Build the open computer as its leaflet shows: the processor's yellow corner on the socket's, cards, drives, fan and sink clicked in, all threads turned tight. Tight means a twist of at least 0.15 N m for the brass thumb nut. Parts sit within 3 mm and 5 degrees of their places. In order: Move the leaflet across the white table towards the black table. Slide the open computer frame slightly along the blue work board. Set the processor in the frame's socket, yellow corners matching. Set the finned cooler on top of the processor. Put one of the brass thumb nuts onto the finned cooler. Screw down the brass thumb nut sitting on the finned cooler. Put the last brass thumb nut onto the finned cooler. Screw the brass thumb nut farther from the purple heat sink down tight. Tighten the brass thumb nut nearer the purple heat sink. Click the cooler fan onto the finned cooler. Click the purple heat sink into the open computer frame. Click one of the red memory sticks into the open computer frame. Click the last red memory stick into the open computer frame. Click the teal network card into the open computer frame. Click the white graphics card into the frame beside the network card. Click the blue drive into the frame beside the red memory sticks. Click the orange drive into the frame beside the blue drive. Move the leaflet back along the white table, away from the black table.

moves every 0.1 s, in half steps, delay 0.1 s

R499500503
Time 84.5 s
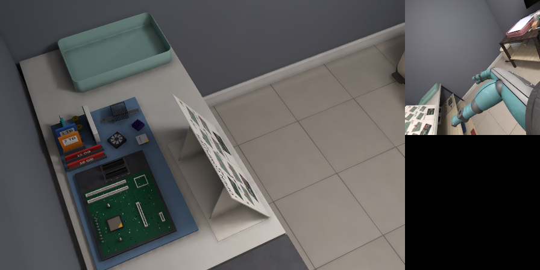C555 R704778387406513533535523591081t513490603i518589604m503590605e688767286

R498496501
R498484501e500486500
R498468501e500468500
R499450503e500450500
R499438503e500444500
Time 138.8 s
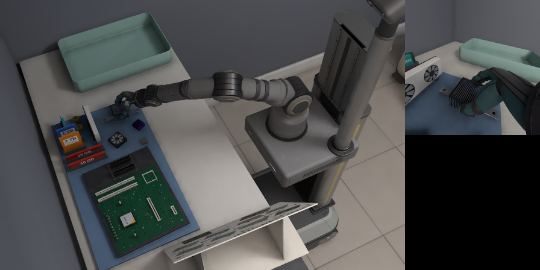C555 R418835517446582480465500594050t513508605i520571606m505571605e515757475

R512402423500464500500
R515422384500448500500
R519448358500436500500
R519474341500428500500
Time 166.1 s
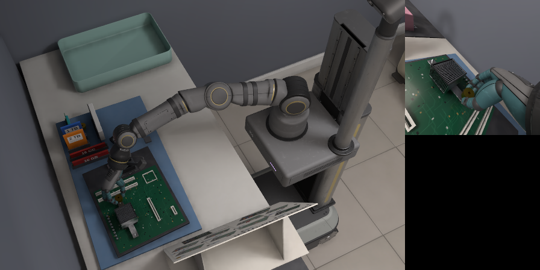C555 R426829421516597482426500433017t514523604i520554605m505552605e507777482

Rt500514496m500495498
hold
hold
R501498498
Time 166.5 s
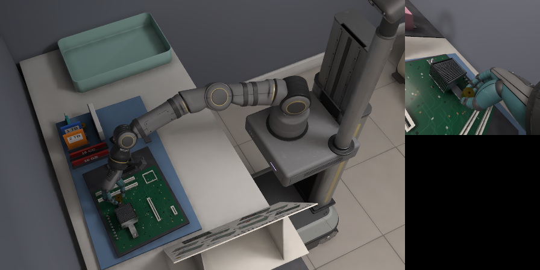C555 R426830421516597482426500433017t514523604i520553605m505551604e507777482

R501490498
R501488498
hold
hold
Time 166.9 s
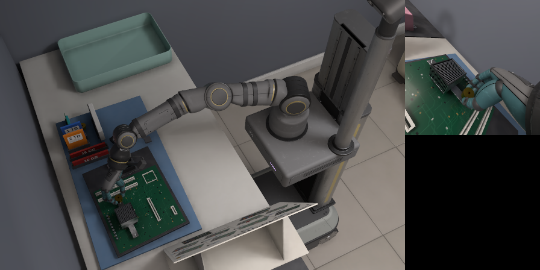C555 R426829421516597482426500433017t513523604i520554605m505552605e507777482

hold
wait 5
R499504502
R499510502
R499516502t500514496i499492498m500496499
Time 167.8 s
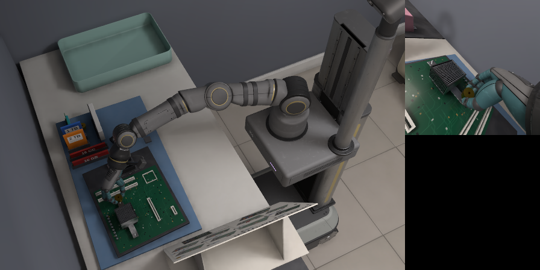C555 R426828421516597482426500433017t513523604i520554605m505552605e507776482

R500516500
R500512500
hold
hold
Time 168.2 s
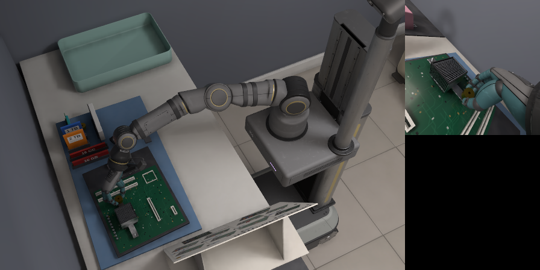C555 R426831421516597482426500433017t512524604i520554606m505553605e507778482

hold
hold
R500500500500510500500
R500498500500522500500
R502500501500546500500
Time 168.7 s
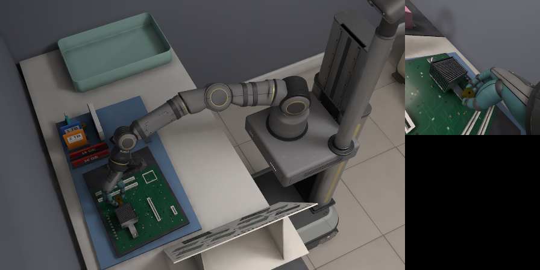C555 R426831420516597481423500436017t511524604i520553606m505553605e507776483

R504500501500570500500t503513496
R506504502503600499500
R505504504501618498500
R503500503499600502500t505513497m500494498
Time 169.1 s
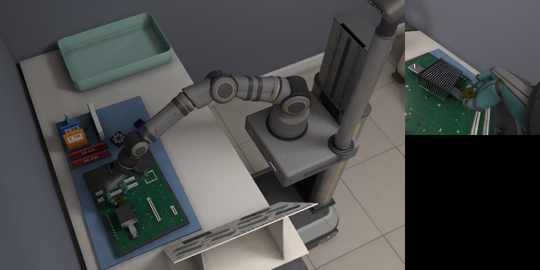C555 R426831420508597478405501469017t511524604i520553606m505553605e510765482

R501498503499562504500
R499498502
R499500502500508500500
hold
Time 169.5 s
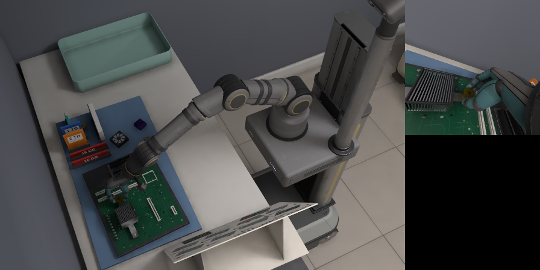C555 R426831421499597475400500504017t512524604i520553606m505553605e517757469

hold
Rt502508498i499495498m500497498
Rt500501500i500499500m500499500
Rt500499500i500501500m500501500
Rt500499500i500502500m500502500
Rt500498500i500502500m500502500
Rt500498500i500503500m500503500
Rt500493500i500508500m500508500
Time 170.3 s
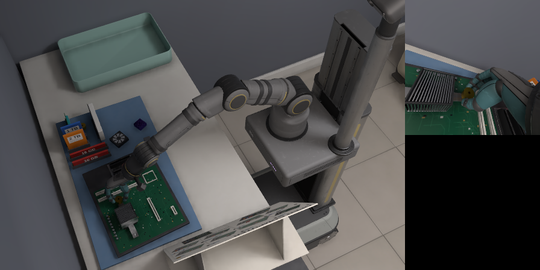C555 R426831421499597476400500505021t512521605i520556606m505555605e517758469

Rt500488500i500512500m500513500
Rt500484500i500515500m500516500
Rt500490500
hold
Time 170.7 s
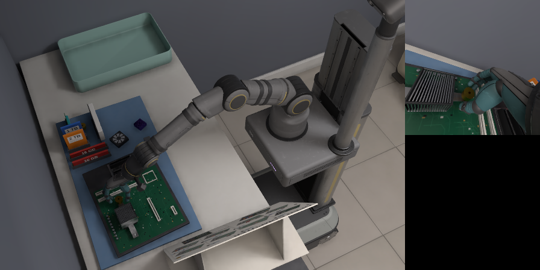C555 R426831421499597476400500505049t512508605i520570606m505570606e517758468

hold
R500498500502500501500
R500498500503502503500
R498498499508502507500e506498489
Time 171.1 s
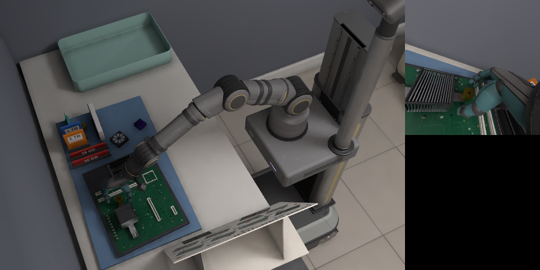C555 R426831421499597476400500505055t512505605i520573606m505573605e517758468

R498498499510502512500
R496496499513502516500
R496494499515502516500
R496494499517502517500
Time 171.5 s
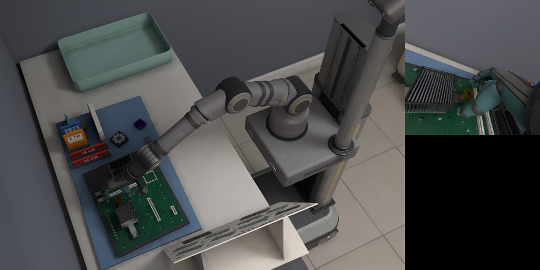C555 R426831421491598483400492506056t512505605i520573606m505573605e520757464

R496494499517502517500
R494496498517502517500
R494496498517502517500
R494496498517502517500
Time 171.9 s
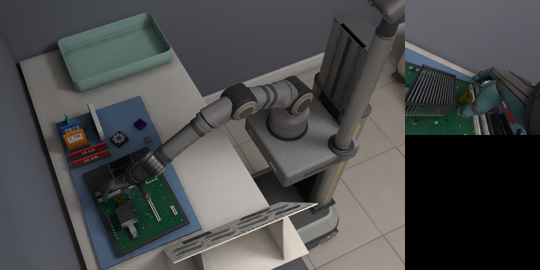C555 R425830421483598491402483506056t512505605i520573606m505573605e522757460

R496496499517502517500
R494496500515502516500
R487496500
R482496497
